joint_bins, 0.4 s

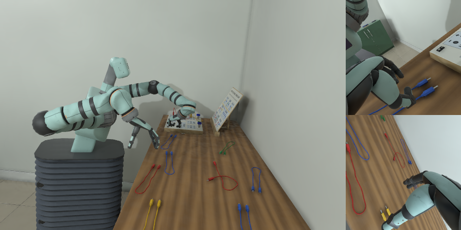R joints -62 56 99 122 132 -88 15, 244 -552 191, -1 -15 -99, 100 -1 -1, 81, tips 13 -10 103, 18 89 104, 3 90 105. L joints 126 21 -111 61 -112 146 -24, 540 75 76, 17 33 -93, 89 -46 0, 14, tips 14 -21 91, 14 -58 91, 6 -37 63. Torso joints 119. Base. Camera 96 -1482 543, 26 94 -23, 97 -25 7

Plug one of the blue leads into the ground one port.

128 128 128 128 128 128 128 255 128 128 128 128 128 128 128 128 128 120 98 107 111 115 133 144 45 128 128 128 128 128 128 128 128 128 128 128 128 128
